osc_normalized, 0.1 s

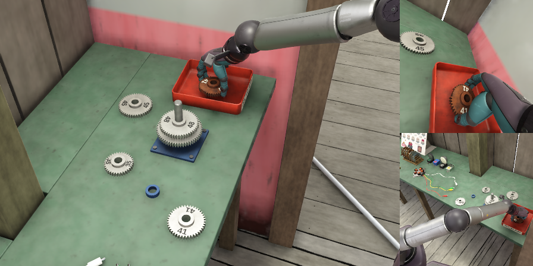R 782 -81 27, 1 0 -100, 99 -13 1, 72, tips 15 4 125, 23 91 126, 6 92 125, -10 43 56, -22 42 51. Camera 89 660 841, 51 -50 -70, -71 -70 -1

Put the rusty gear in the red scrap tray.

[0.000, 0.001, -0.005, 0.000, 0.000, 0.000, -0.23, -0.003, -0.082, 0.006, 0.003, 0.041, 0.000, 0.000, 0.047, 0.006, 0.000, 0.000, 0.000, 0.000, 0.000, 0.000]
